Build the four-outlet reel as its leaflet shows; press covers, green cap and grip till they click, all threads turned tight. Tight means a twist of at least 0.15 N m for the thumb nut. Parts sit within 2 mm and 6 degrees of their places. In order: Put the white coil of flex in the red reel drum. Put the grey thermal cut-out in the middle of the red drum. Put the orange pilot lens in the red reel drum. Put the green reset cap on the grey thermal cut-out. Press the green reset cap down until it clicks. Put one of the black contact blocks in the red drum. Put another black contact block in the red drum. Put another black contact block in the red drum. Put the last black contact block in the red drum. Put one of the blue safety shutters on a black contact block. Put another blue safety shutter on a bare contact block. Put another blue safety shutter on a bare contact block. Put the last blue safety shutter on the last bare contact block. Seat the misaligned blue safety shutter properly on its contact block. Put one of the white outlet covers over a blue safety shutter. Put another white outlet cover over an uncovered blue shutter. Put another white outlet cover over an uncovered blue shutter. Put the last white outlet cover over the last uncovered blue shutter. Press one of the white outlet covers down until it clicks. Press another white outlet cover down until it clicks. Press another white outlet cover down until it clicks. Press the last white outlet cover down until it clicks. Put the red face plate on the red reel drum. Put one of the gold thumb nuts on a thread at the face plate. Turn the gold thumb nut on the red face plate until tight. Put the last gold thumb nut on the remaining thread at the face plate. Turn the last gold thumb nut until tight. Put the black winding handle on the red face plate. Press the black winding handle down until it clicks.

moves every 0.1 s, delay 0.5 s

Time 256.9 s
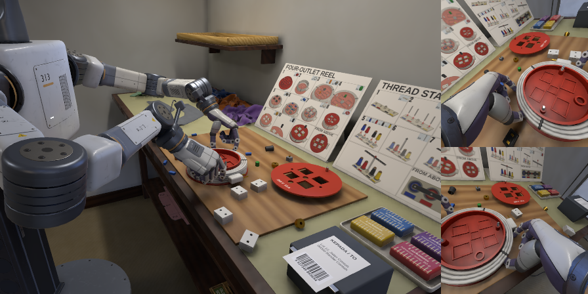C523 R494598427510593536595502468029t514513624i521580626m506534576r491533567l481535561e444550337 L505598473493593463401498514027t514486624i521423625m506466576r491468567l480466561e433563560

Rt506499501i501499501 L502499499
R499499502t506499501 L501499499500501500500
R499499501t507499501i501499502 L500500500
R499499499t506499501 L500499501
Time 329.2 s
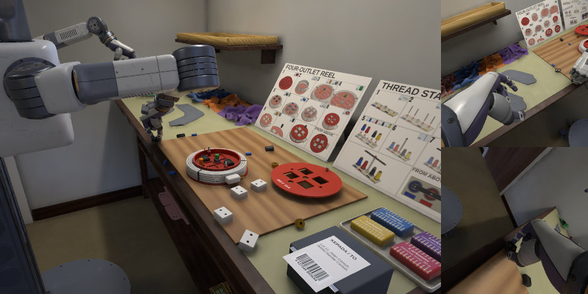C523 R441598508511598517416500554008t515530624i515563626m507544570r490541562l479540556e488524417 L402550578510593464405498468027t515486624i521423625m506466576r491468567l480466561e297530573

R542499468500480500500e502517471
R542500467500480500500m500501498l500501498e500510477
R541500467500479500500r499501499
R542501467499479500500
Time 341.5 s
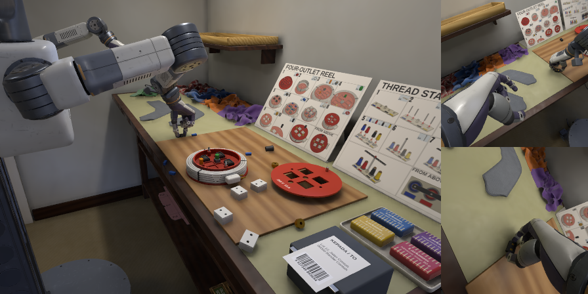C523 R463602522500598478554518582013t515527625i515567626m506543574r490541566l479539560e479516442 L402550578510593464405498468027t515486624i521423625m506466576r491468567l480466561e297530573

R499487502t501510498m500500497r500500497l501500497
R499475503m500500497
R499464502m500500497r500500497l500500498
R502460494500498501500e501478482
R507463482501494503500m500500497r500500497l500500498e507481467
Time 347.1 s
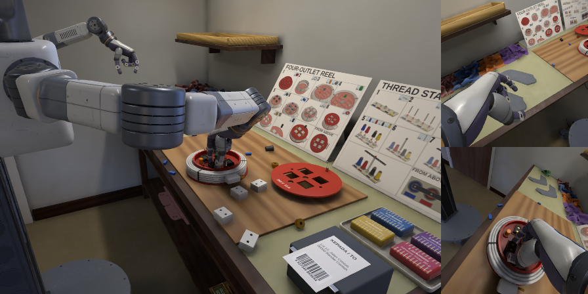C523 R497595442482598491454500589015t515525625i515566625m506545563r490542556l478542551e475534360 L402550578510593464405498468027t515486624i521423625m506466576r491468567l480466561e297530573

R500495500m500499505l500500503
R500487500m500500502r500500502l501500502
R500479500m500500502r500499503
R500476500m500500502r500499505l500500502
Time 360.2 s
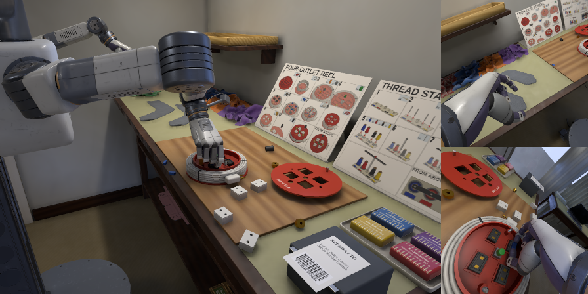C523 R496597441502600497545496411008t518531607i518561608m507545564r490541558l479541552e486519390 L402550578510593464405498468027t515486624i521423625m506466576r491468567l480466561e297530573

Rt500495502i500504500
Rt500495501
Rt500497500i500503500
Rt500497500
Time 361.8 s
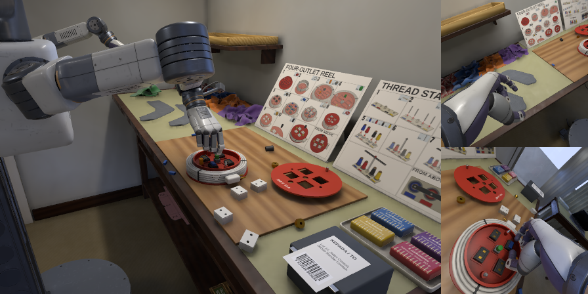C523 R495588448503600497556497417012t518528606i518566608m507544573r490540564l478539558e485514394 L402550577510593464405498468027t515486624i521423625m506466576r491468567l480466561e297530573

R492500537500479500500e498494525
R492500536500480500500
R493500536500480500500
R493500536500480500500
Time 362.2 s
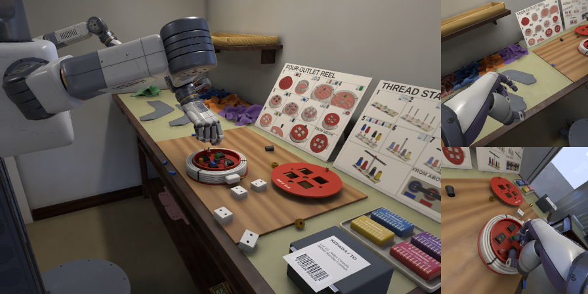C523 R492588462503600498577496436012t518528606i518566608m507544574r490540566l479539559e486513404 L402550578510593464405498468027t515486624i521423625m506466576r491468567l480466561e297530573

R493500537501479500500
R492500537501479500500e497498518
R492500537501479500500e496498519
R493500537500480500500e496498518
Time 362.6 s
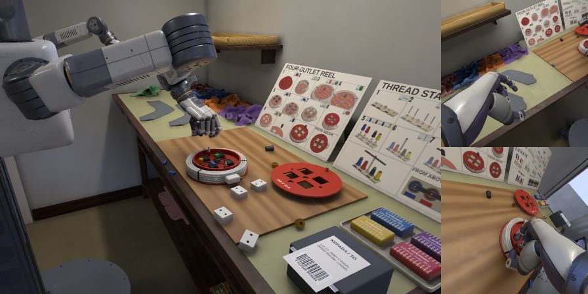C523 R489588477503600498591496459012t518528606i518566608m507544574r490540566l479539559e485511414 L402550578510593464405498468027t515486624i521423625m506466576r491468567l480466561e297530573

R493500536500480500500e497501516
R493502536500480500500e497502516
R493504536500479500500e497504516
R493509535501480500500e498507515
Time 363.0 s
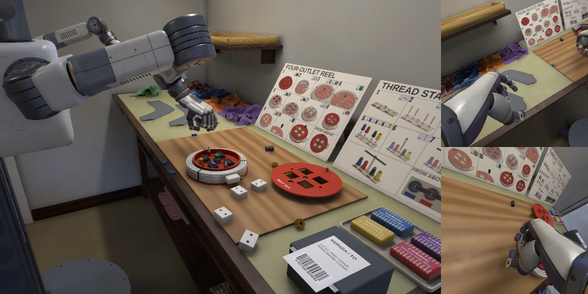C523 R486588491504600500599496486012t518528606i518566608m507544574r490540566l479539559e484511422 L402550578510593464405498468027t515486624i521423625m506466576r491468567l480466561e297530573

R493514534501480500500e498510516
R494516530501482500500
R496514525500485500500
R496510517500489500500
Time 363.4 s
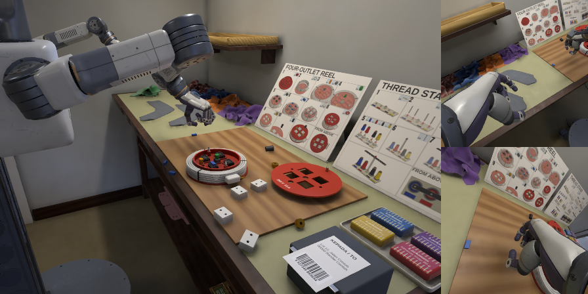C523 R484589505504600500599496513012t518528606i518566608m507544574r490540566l479539559e483512428 L402550578510593464405498468027t515486624i521423625m506466576r491468567l480466561e297530573

R498505508
hold
hold
hold
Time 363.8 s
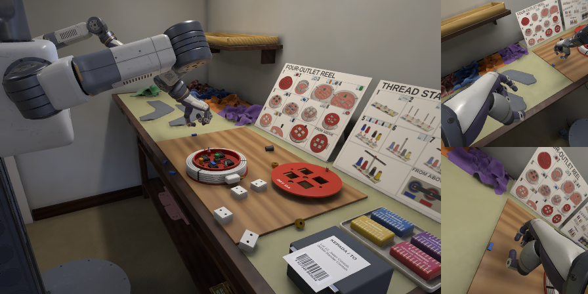C523 R482594517503600501593497537012t518528606i518566608m507544574r490540566l479539559e482516434 L402550578510593464405498468027t515486624i521423625m506466576r491468567l480466561e297530573

hold
R496507504t499496500i499504500
R492514508
R489520510500499500500
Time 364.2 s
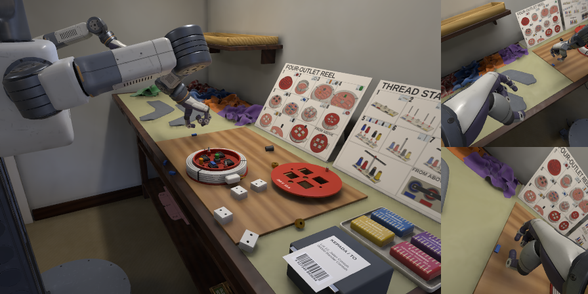C523 R481596520503600501591497542012t518528606i518566608m507544574r490540566l479539559e482517435 L402550578510593464405498468027t515486624i521423625m506466576r491468567l480466561e297530573

R489520510
R492519507e497510511
R496516503e498507507
R499510501
hold
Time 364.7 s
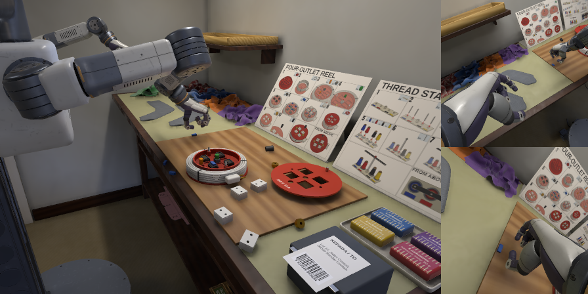C523 R479599521503600501591497542017t517525606i517569608m507544574r490540566l479539559e482520439 L402550577510593464405498468027t515486624i521423625m506466576r491468567l480466561e297530573

hold
hold
hold
Rt501505500i500495500
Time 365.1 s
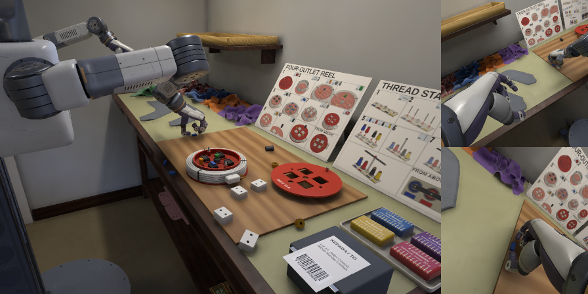C523 R476606524503600501591497542018t517524606i517570608m507544574r490540566l479539559e481523442 L402550578510593464405498468027t515486624i521423625m506466576r491468567l480466561e297530573

R501499500
Ri501495500
Ri501495500
Rt500501500i501495500
Rt500501500i500495500
Rt500499500i500499500
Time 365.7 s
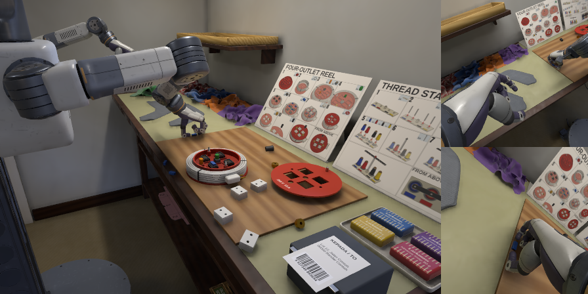C523 R476606524503600501591497542015t517526606i517568608m507544574r490540566l479539559e481523442 L402550578510593464405498468027t515486624i521423625m506466576r491468567l480466561e297530573

R500499500t500501499i500498498m500500499r500500499
R500492500t500503499i500497498m500500497r500500497l500500497
R500482499
R500469499t501504499i501496499m500500497r500500497
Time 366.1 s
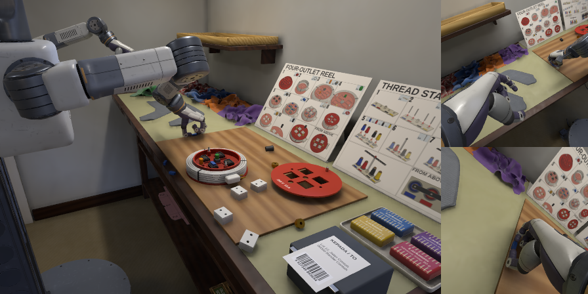C523 R477606524503600501591497542009t517529606i518562608m507544574r490540566l479539559e481523442 L402550578510593464405498468027t515486624i521423625m506466576r491468567l480466561e297530573

R500461497500499500500m500500497r500500497l501501498e500476488
R503465491500494500500i501495498m500500497l501501498e503476479
R507475484500488500500t500503498m500500497r500500497l500501498e507482469
R510488477500483501500e511491459
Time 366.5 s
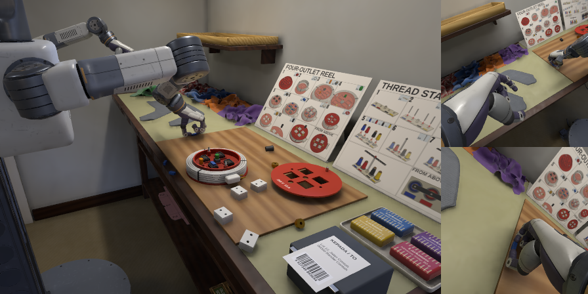C523 R477604524503600501591496542008t517530606i518561607m507544573r490540564l479539558e481522441 L402550578510593464405498468027t515486624i521423625m506466576r491468567l480466561e297530573

R512495474500480501500m500500497r499501498l500500498e511495455
R512499472500480500500
R511499473500479500500
R511500472500480500500t499502498m500501498r500501499l500501499
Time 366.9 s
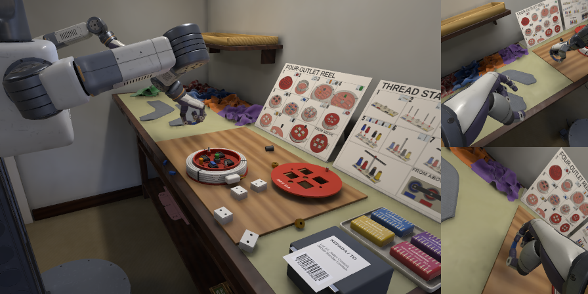C523 R477591522503600502588496546007t518531607i518561608m507544569r491540561l479540555e482513434 L402550578510593464405498468027t515486624i521423625m506466576r491468567l480466561e297530573

R511500472500480500500
R512501472500480501500
R512501472500479501500e497498460
R512500473500480500500
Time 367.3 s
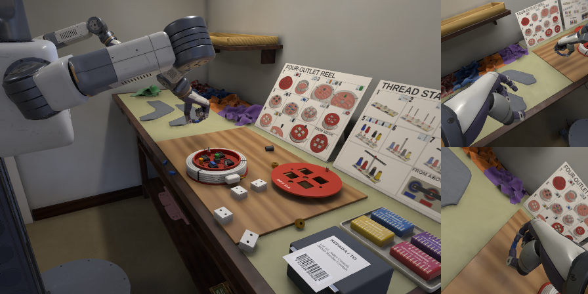C523 R482589512503600502574496568007t518531606i518562608m507544566r490541559l479540553e486512416 L402550578510593464405498468027t515486624i521423625m506466576r491468567l480466561e297530573

R511500472500480500500
R511500472500480500500e495507464
R512500472500479500500e496515466
R512500472500479500500
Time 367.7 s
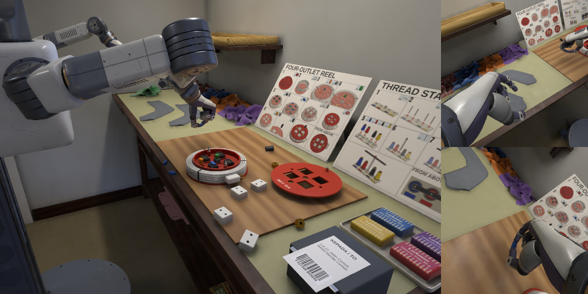C523 R486589501501600503552497585007t518531606i518562608m507545564r490541558l478541552e486513399 L402550578510593464405498468027t515486624i521423625m506466576r491468567l480466561e297530573

R513500472500479500500
R512500473500479500500
R512500473500479500500
R511501472499479500500
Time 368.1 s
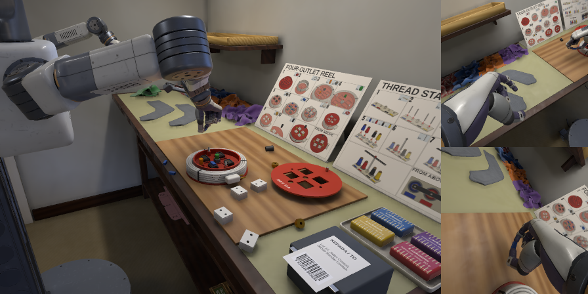C523 R490589490501600503528496596007t518531606i518562608m507545564r490542558l478541552e484515385 L402550578510593464405498468027t515486624i521423625m506466576r491468567l480466561e297530573

R511501472500479500500
R511500473500479500500
R511501473500479500500e497508492
R510503475500480500500
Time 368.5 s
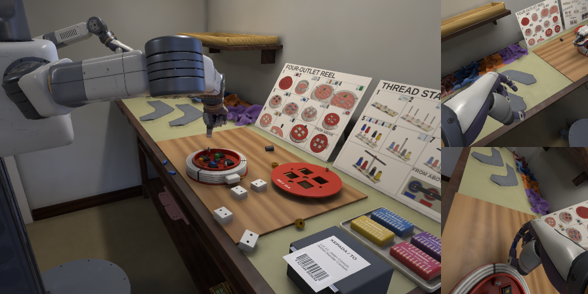C523 R495589479500600504501496600007t518531606i518562608m507545564r490542558l478541552e482522374 L402550578510593464405498468027t515486624i521423625m506466576r491468567l480466561e297530573

R509506479500483500500
R506512486500489500500
R503517493
R501514498
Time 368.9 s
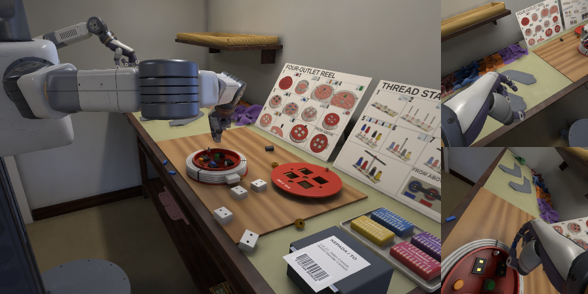C523 R499589468499600504473496596007t518531606i518562608m507545564r490542558l478541552e480528369 L402550578510593464405498468027t515486624i521423625m506466576r491468567l480466561e297530573

hold
hold
R500500500
hold
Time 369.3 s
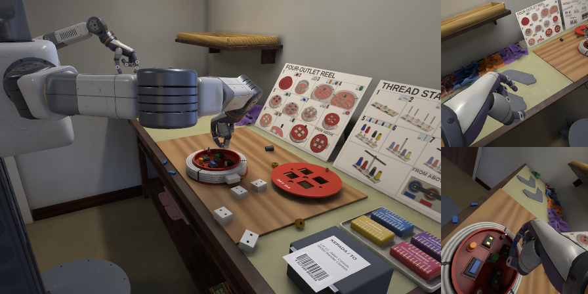C523 R502592461498600504455496589007t518531606i518562608m507545564r490542558l478541552e480531369 L402550578510593464405498468027t515486624i521423625m506466576r491468567l480466561e297530573

hold
R500500500500500492500
R499501499500500484500
R497501499500499479500
R498502499500499480500e493492488
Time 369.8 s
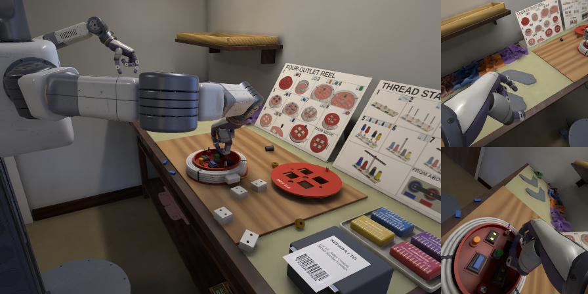C523 R502595461498600503455496589007t518531606i518562608m507545564r490542558l478541552e480531369 L402550578510593464405498468027t515486624i521423625m506466576r491468567l480466561e297530573

R499503500500499487500
R500503500500500494500
R499502500
R499501500
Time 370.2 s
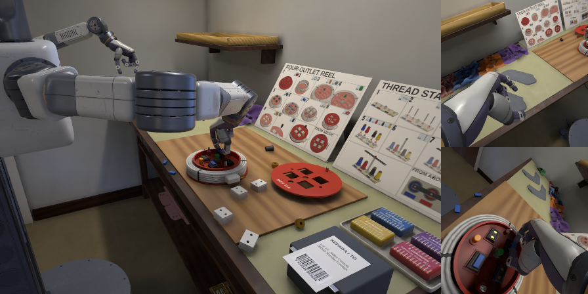C523 R503595461515599503455504589007t518531606i518562608m507545564r490542558l478541552e478530366 L402550578510593464405498468027t515486624i521423625m506466576r491468567l480466561e297530573

R498501501
R497501501500500501500
R498501501500500506500
R500502500500500512500
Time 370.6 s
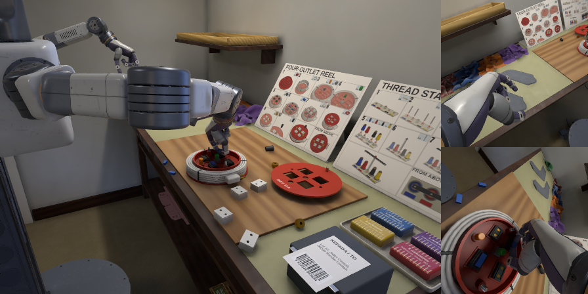C523 R503596461526596503455509589007t518531606i518562608m507545564r490542558l478541552e477528364 L402550578510593464405498468027t515486624i521423625m506466576r491468567l480466561e297530573

R502502500500500515500
R502502500500500515500
R503502500499500513500
R503501500499500511500
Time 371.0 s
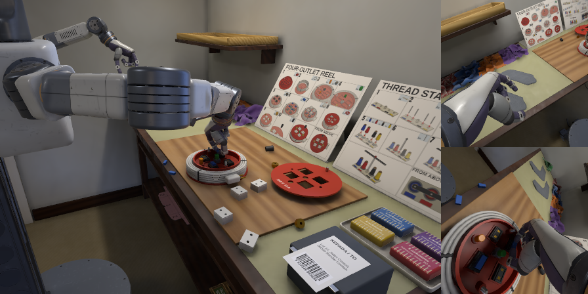C523 R502596461524597503455508589007t518531606i518562608m507545564r490542558l478541552e478529364 L402550578510593464405498468027t515486624i521423625m506466576r491468567l480466561e297530573

R502501500500500507500
Rt498502499r500501499
hold
hold
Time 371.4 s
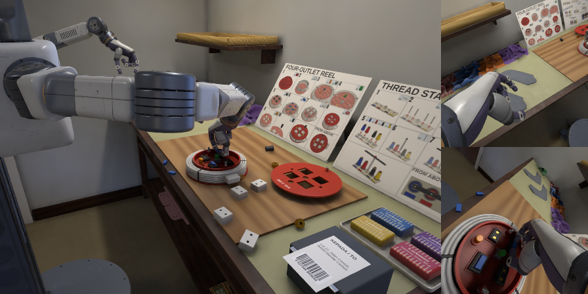C523 R502597461505600503454499589008t518531606i518562608m507545564r490542558l478541552e480531368 L402550578510593464405498468027t515486624i521423625m506466576r491468567l480466561e297530573

hold
hold
R501501499
hold
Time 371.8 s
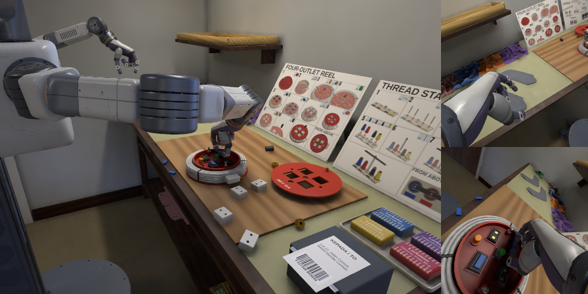C523 R502597461499600503454496589007t517531607i518562608m507545564r490542557l478541552e480532369 L402550578510593464405498468027t515486624i521423625m506466576r491468567l480466561e297530573

hold
hold
hold
Rt500501499i500498499
Rt500499500i500501500
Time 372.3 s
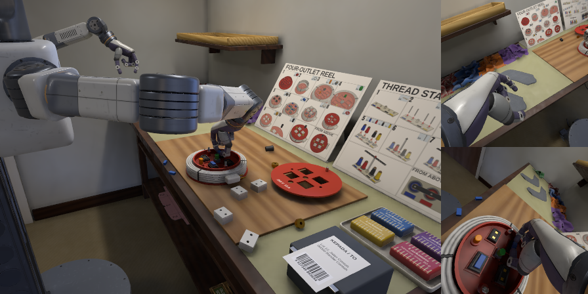C523 R502597461499600503454497589007t517531607i518562608m507545564r490542557l478541552e480532369 L402550578510593464405498468027t515486624i521423625m506466576r491468567l480466561e297530573

Rt500497500i500503500
Rt500496501i500504500
Rt500497500
hold
R500497500t500498500
R500491500
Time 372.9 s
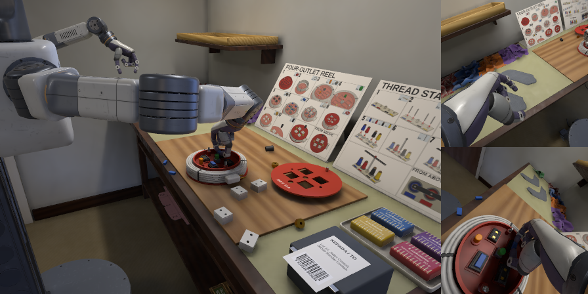C523 R502597461499600503454497589009t517530606i518563608m507545564r490542557l478541552e480532369 L402550578510593464405498468027t515486624i521423625m506466576r491468567l480466561e297530573

R500483500t500500501m500500502r500499501l500500501e499491499
R500477501t500501500m500499505r500499502
R500477500m500499507r500498506l501497503
R500481500m500499507l501498505
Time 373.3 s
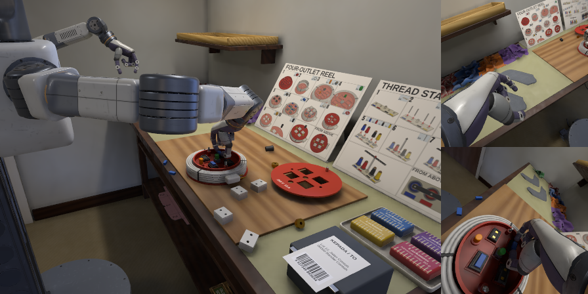C523 R502597461499600503454497589013t517527606i518566608m507545564r490542557l478541552e480532369 L402550578510593464405498468027t515486624i521423625m506466576r491468567l480466561e297530573

R500488500r500500504
Rt501500500m500500503r500501503
Rr500500502l500500502
Rr500500502
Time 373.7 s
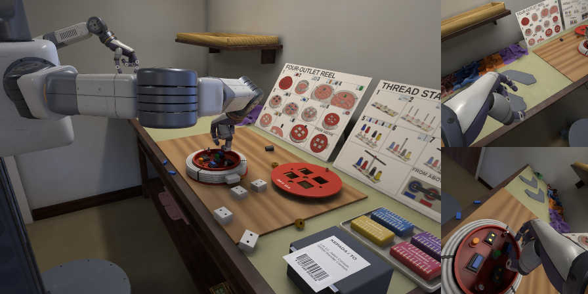C523 R502589461499600503454497589013t517527607i518566608m507544569r490541559l478540553e480529368 L402550578510593464405498468027t515486624i521423625m506466576r491468567l480466561e297530573

Rl500500502
Rr500500501 B498500500
B488501500
B472503499
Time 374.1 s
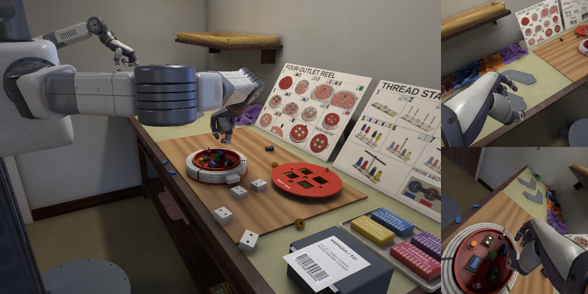C523 R502586461499600503454497589012t518527606i518566608m507543574r490541565l479539558e480528368 L402550578510593464405498468027t515486624i521423625m506466576r491468567l480466561e297530573

B457504499
B452504499
B457504499
B472503499
hold
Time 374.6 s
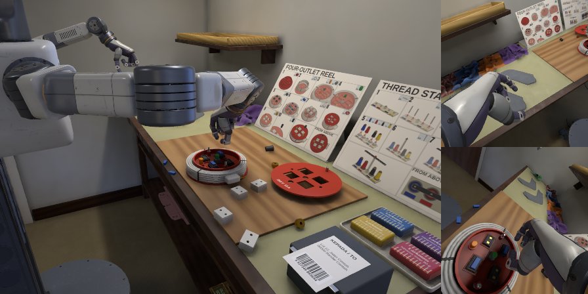C523 R500587460498600503454497589012t518527606i518566608m507543574r490541566l479539560e475528366 L400550577510593464405498468027t515486624i521423625m506466576r491468567l480466561e292530571

hold
R503502501
hold
hold
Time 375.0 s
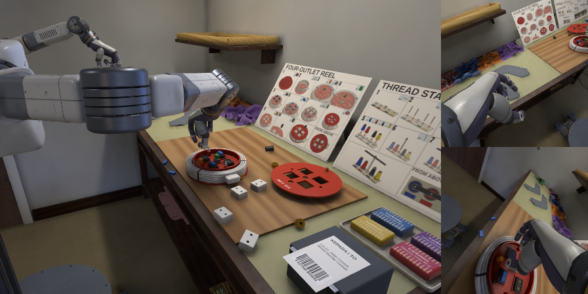C523 R482585450499600504455497589012t518527606i518566608m507543574r490541566l479539560e459528358 L382549567511593464405499468027t515486624i521423625m506466576r491468567l480466561e277530563

hold
hold
hold
hold
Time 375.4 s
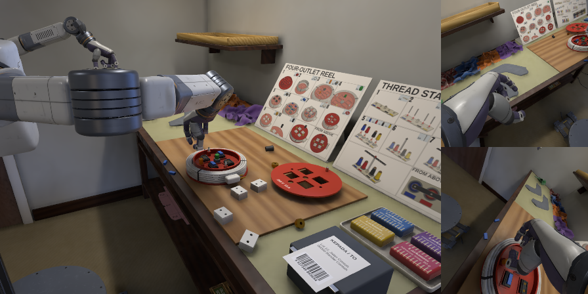C523 R483587450499600503455497589012t518527606i518566608m507543574r490541566l479539560e459528358 L383550568510593464405498469027t515486624i521423625m506466576r491468567l480466561e277530563

hold
R499503500500508500500t499496500i499504500
R498506499500516500500
R497506498500521500500
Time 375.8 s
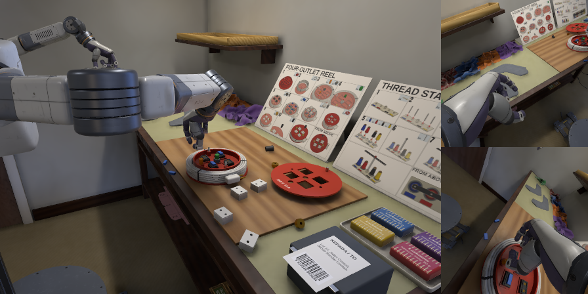C523 R482586450499600503455497589012t518527606i518566608m507543574r490541566l479539560e459528358 L383550568510593464405498469027t515486624i521423625m506466576r491468567l480466561e277530563

R496502498500521500500
R495501498500521500500
R495500498500521500500
R494500498500521500500e491495487
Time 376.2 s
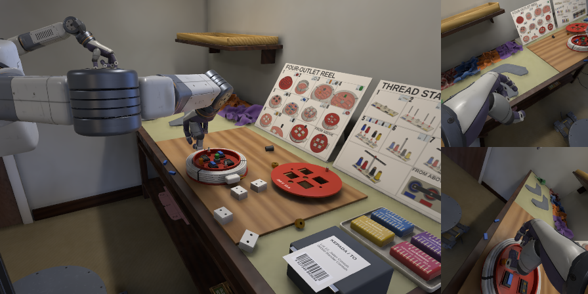C523 R482587450499600503460497592015t517526606i517568608m507543574r490541566l479539560e458528355 L382550568510593464405498469027t515486624i521423625m506466576r491468567l480466561e277530563

R494500497501521500500e491493489
R494500497500521500500e492494490
R494500497500522500500
R494499498500522500500
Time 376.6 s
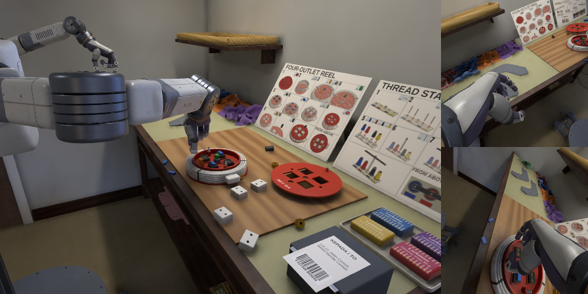C523 R480588449500600503487497599018t517524606i517570608m507543574r490541566l479539560e454528349 L382550567510593464405498469027t515486624i521423625m506466576r491468567l480466561e277530563

R494500497500521500500
R494500497500521500500
R494500497500521500500
R494500498500522500500
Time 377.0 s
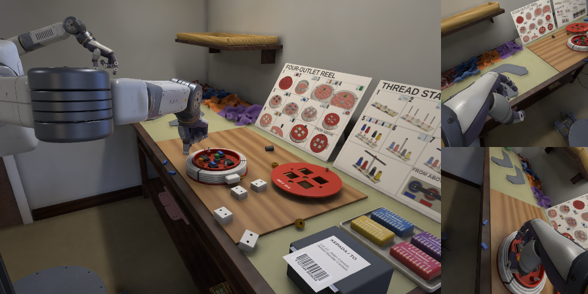C523 R478588448501600503516497599018t517524606i517570608m507543574r490541566l479539560e451526345 L382550567510593464405498469027t515486624i521423625m506466576r491468567l480466561e277531563

R494500498500522500500
R494500498500521500500
R494500497500521500500
R494500497500521500500
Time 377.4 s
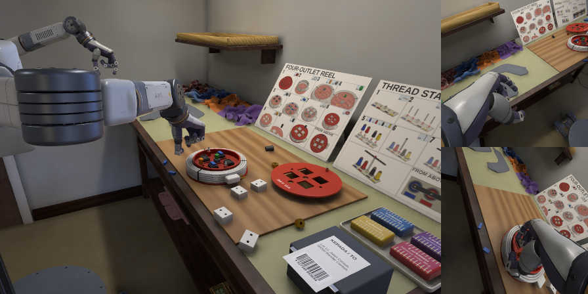C523 R476588447502600503543497590018t517524606i517570608m507543574r490541566l479539560e450526343 L382550567510593464405498469027t515486624i521423625m506466576r491468567l480466561e277530563

R494500498500522500500
R494501498500522500500e510493514
R494501498500521500500
R494502497500521500500
